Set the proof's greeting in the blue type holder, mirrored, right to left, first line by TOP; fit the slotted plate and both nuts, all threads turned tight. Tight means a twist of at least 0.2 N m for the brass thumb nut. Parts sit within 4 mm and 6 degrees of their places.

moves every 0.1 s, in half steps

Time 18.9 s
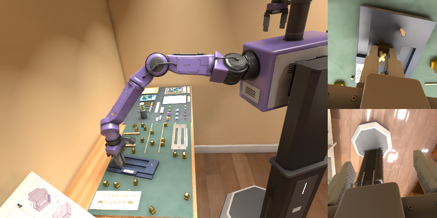C530 R644559535500600500597500526094e718526503 L426671422500600500532500595015e485560440

L500502500500500500510
L500502500500500500509
hold
hold
L500496500
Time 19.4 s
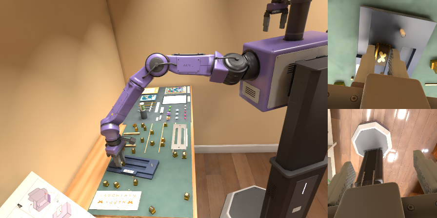C530 R644559535500600500597500526094e718526503 L425671422500600500532500595024e485560440

L501476502
L501456502500502500500
L499460509500512500500
L497480520499526498504e506488515
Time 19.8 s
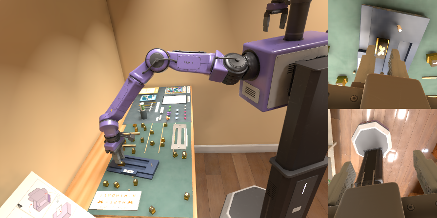C530 R644559535500600500597500526094e718526503 L425666423500600500535500594024e486555442

L494496545499554498500e503500518
L487502567500582500500e503502520
L487502582500600500500
L486500587500604500500
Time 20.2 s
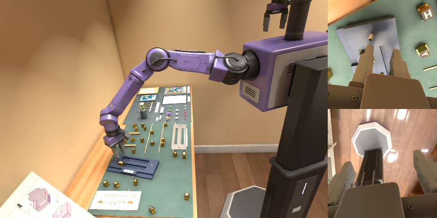C530 R644559535500600500597500526094e719525503 L424665432500600500567500574028e486556445

L486502587500604500500
L489508582500598500500
L490514562500576500500
L492514540503550501500
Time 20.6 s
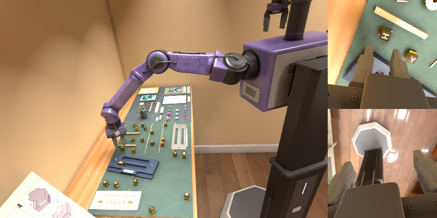C530 R644559535500600500597500526094e719525503 L421667449500600499599500513028e486559447

L496510519503524501500
hold
L501500502500502500500
L502498499
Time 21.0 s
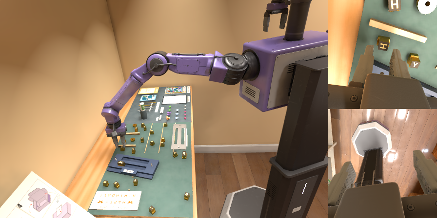C530 R644559535500600500597500526094e718525503 L421668451500600500600500501028e486560447

hold
hold
L500510500
L500520500
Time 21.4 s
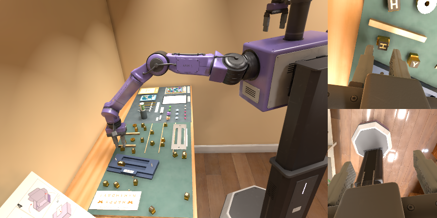C530 R644559535500600500597500526094e718525503 L421668451500600500600500501028e486560447

L500526500
L500526500
L500520500
L500512500500500500472
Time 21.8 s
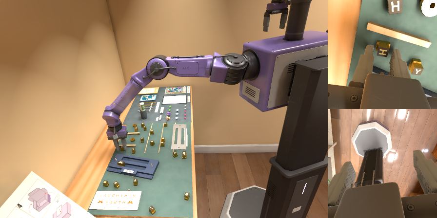C530 R644559535500600500597500526094e718525503 L421673451500600500600500501028e485565447

hold
hold
hold
L500496500
